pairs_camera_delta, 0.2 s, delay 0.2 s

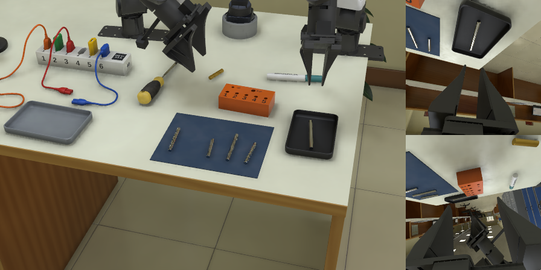R -16 -175 1364, 71 67 21, 32 -58 75, 75. L 241 -117 1253, -5 100 5, 99 6 -9, 24. Camera 776, -2 -80 -60

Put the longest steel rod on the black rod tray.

done
